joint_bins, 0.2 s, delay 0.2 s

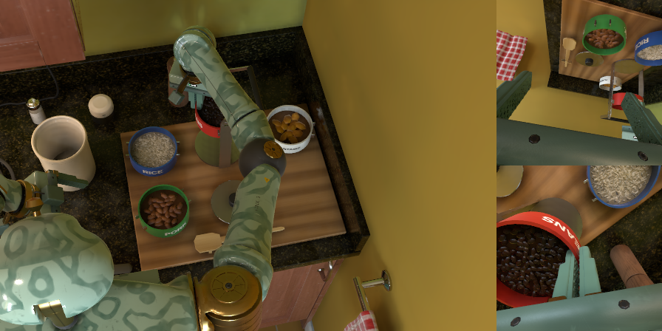R joints 76 26 -63 55 107 -119 89, 592 -268 186, 0 0 -100, 42 91 0, 4. L joints 63 40 -67 131 97 -72 17, 326 0 256, 3 -71 -70, 100 4 1, 110. Torso joints 472. Base. Camera -253 -162 1489, 45 -13 -88, -18 -98 5

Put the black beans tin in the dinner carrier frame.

117 121 128 112 111 151 109 0 128 128 128 128 128 128 128 255 128 128 128 128
